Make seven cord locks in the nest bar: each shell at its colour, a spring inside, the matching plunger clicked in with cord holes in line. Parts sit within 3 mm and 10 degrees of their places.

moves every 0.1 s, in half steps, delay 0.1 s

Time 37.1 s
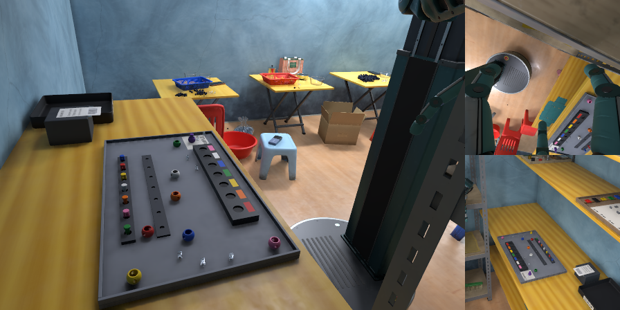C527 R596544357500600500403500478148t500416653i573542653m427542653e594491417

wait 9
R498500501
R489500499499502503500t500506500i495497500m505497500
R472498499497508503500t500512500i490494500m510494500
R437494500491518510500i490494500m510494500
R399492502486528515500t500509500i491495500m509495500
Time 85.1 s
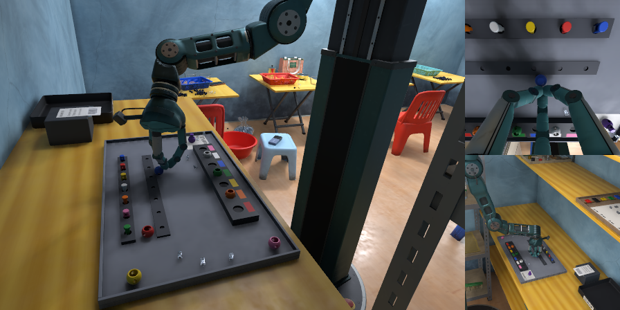C527 R464588409500600499518501598000t500493652i507504652m493504652e527509439

R484494495t500509495i488493492m512493492
R484496495t500514491i481489486m519489486
R485500494t500515491i481489486m519489486
R486500496t500510494i486492491m514492491
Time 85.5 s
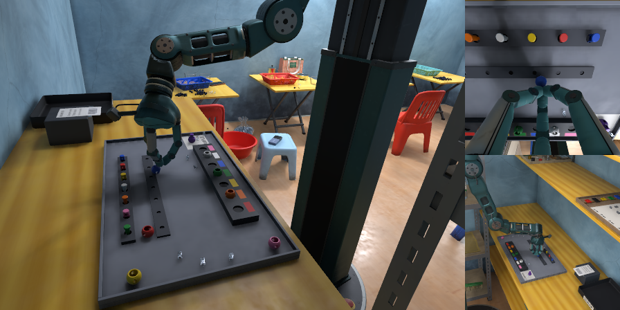C527 R460586408500600499517501598000t500494651i506504651m494504651e525508438

R489500498t500503498i495497497m505497497
R488502496t500501499i498499499m501499499
R488502496t500501499
R486502496t500496500i505503501m496503501
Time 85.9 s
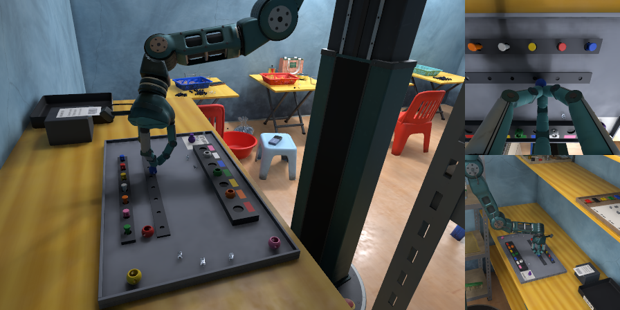C527 R458586407500600499518501598000t500493651i507504652m493504652e522507437

R486502496t500498501i501500501m499500501
R490500495
R492500496t500500501
Rt500502500i497499500m503499500
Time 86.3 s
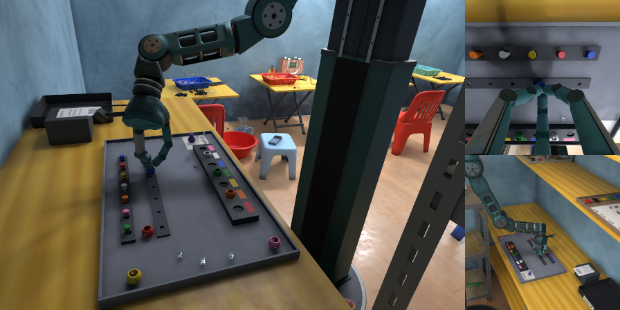C527 R455586406500600500518500598003t500490652i509505653m491505653e519506437

R500498500i497498500m503498500
R500496500t500503500
R500494500t500500499i498499498m502499498
R500488500t500506496i491495494m509495494
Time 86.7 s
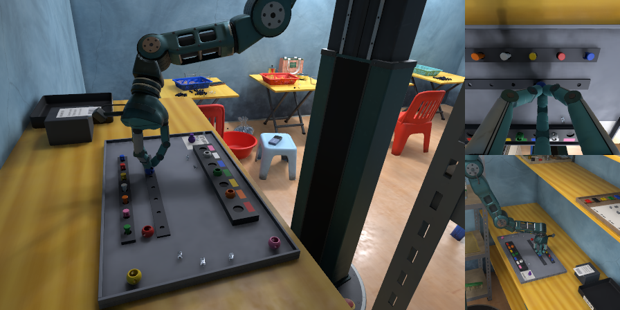C527 R455586406500600499518501598001t500491653i507504654m493504654e519506437

R501480502t500503498i495497497m505497497
R501482502
hold
Rt500503499
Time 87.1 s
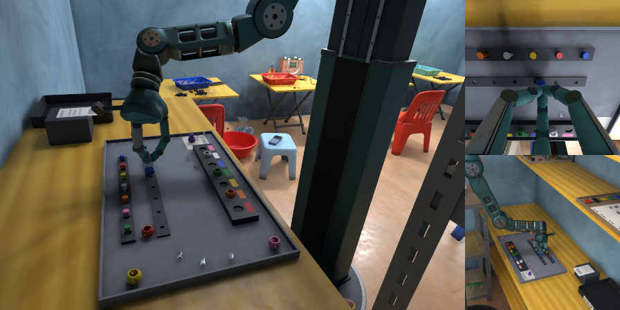C527 R455582406500600500518501598000t500492652i507504653m493504653e520507437

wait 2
Rt500500499i498499498m502499498
R501500497t500493500i506503499m494503499
Rt500486500i513507500m487507500
Rt500485501i514508501m486508501
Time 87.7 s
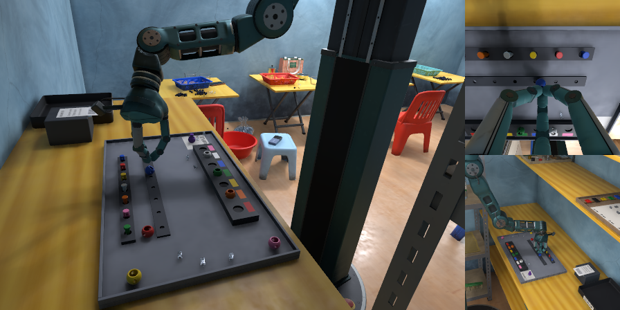C527 R455583406500600499518500598004t500488652i509505652m491505652e520507437

hold
Rt500496500m495503500
hold
hold
